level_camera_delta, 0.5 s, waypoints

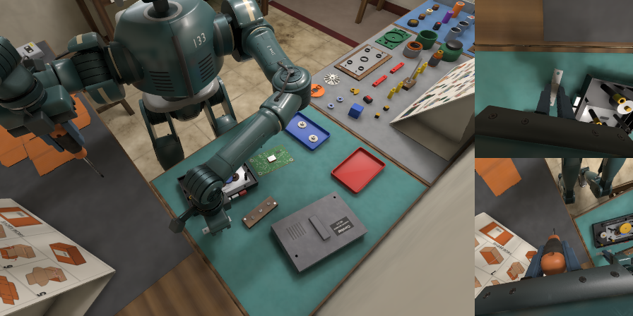R -381 426 343, -1 100 3, 91 0 41, 32. L -90 662 245, 0 100 -1, -45 1 89, 13. Base. Camera 676, -4 83 56, 100 5 0

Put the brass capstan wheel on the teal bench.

R499501500500499500469 L500494500501499501511 B500500500
